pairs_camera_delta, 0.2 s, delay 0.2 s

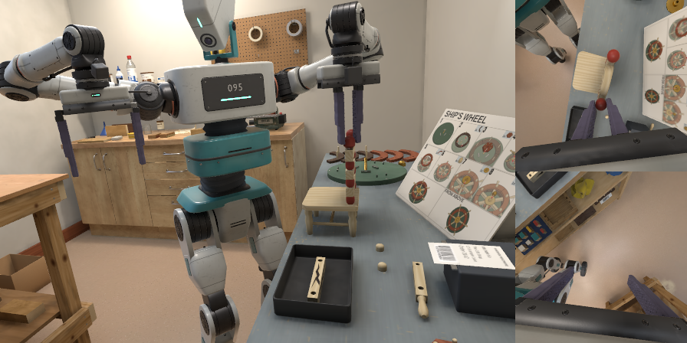R -330 -16 750, 9 96 25, -87 20 -44, 128. L 214 -78 785, 9 96 25, 99 -11 5, 26. Base. Camera 392, -9 -96 -25

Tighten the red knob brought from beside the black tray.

R: position x=+0 y=+0 z=+0 | L: position x=+0 y=+0 z=+0 rotation rx=+0.5 ry=+5.7 rz=+1.4 grip=+15 | base forward=+0 left=+0 turn_left=+0.0
